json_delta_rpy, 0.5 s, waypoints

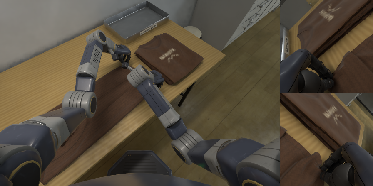R 498 -58 833, 0 0 -100, 76 -65 0, 0, tips 15 42 124, 20 55 126, 4 50 125, -13 47 122, -28 49 110. L 653 87 834, 0 0 -100, -58 81 0, 0, tips 17 -41 125, 21 -53 126, 8 -50 126, -12 -47 122, -28 -49 110. Base. Head 0 60. Camera 101 0 1448, 49 0 -87, 0 -100 0

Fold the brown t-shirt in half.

{"right": {"position": {"x": -11.8, "y": -4.4, "z": 13.7}, "rotation": {"roll": 0.0, "pitch": 0.0, "yaw": -4.2}, "thumb": {"thumb_x": 5.7, "thumb_y": 37.4, "thumb_z": -22.0}, "index": {"index_x": -0.3, "index_y": -20.0, "index_z": -10.2}, "middle": {"middle_x": 1.0, "middle_y": -10.1, "middle_z": -5.5}, "ring": {"ring_x": 0.0, "ring_y": -0.1, "ring_z": 0.0}, "little": {"little_x": 0.1, "little_y": 0.0, "little_z": 0.0}}, "left": {"position": {"x": -0.9, "y": 1.1, "z": 13.0}, "rotation": {"roll": 0.5, "pitch": 0.1, "yaw": 1.9}, "thumb": {"thumb_x": 3.3, "thumb_y": -40.1, "thumb_z": -23.7}, "index": {"index_x": -1.8, "index_y": 24.5, "index_z": -12.1}, "middle": {"middle_x": -3.3, "middle_y": 12.4, "middle_z": -6.9}, "ring": {"ring_x": 0.0, "ring_y": 0.1, "ring_z": 0.0}, "little": {"little_x": 0.1, "little_y": 0.0, "little_z": 0.0}}, "head": {"pan": -0.9, "tilt": -0.1}}
